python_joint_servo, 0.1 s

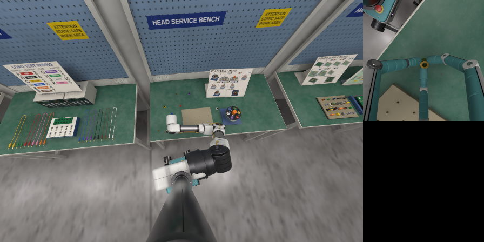R joints 32 29 -71 122 40 -102 76, 373 -36 37, 0 0 -100, 100 5 0, 10, tips 0 -11 199, 12 6 199, -9 6 199. Torso joints 480. Base. Camera 30 -20 1179, 35 -9 -93, -26 -96 0
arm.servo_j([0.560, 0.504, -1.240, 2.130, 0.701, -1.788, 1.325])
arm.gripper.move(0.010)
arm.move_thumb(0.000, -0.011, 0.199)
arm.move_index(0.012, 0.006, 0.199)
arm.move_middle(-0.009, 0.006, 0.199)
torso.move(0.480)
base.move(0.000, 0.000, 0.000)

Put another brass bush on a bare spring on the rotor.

arm.servo_j([0.562, 0.635, -1.152, 2.233, 0.783, -1.804, 1.305])
arm.gripper.move(0.000)
arm.move_thumb(0.000, -0.006, 0.198)
arm.move_index(0.005, 0.002, 0.197)
arm.move_middle(-0.002, 0.003, 0.197)
